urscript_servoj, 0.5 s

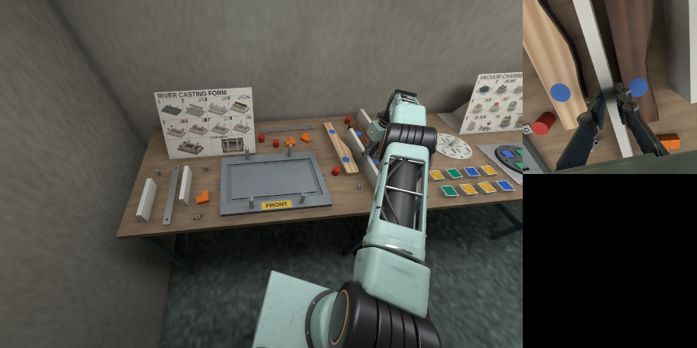R joints 7 77 -11 32 11 72 -36, 719 -128 897, 0 -1 -100, 39 -92 1, 17. Torso joints 429. Base. Head 17 52. Camera -8 157 1558, 59 18 -79, 29 -96 0
servoj([0.1298, 1.3380, -0.1877, 0.5619, 0.1865, 1.2494, -0.6340])
rq_move(223)
set_torso([0.429])
set_base([0.000, 0.000, 0.0000])
set_head([0.2936, 0.9107])

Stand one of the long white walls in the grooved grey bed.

servoj([0.1249, 1.2408, -0.1880, 0.5918, 0.1775, 1.3161, -0.6323])
rq_move(255)
